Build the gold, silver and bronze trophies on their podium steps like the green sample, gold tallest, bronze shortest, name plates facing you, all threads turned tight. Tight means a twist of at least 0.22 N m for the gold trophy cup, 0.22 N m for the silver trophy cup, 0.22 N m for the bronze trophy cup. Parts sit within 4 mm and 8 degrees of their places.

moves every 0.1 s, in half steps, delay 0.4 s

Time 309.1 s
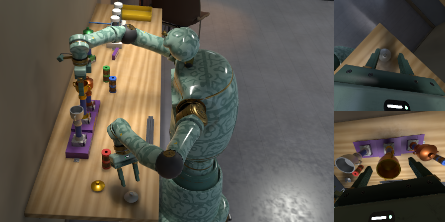C539 R427752596500600500466500594102e474708649 L492786492525586456413500450050e523724462

R502498500500388502500
R500498500500388500500
R500500502500390500500
R500498500498426500500
R500498500500472500500
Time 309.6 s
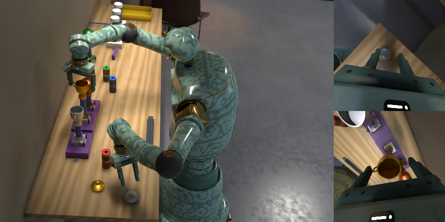C539 R427752596499600500401499514102e475707649 L492786492525586456413500450050e523724462

hold
hold
R502498502500500500460
R502498502500500500460
R502500500500500500460
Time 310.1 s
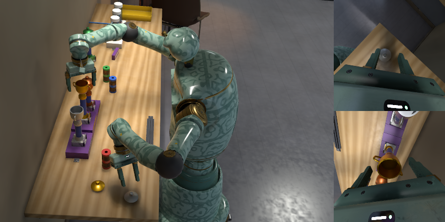C539 R427752595500600500413500450102e475706649 L492786492525586456413500450050e523724462

R502500500500500500460
R502500500500504500490
R500500500498538500490
R500500500500580500490
R500500500500600500500
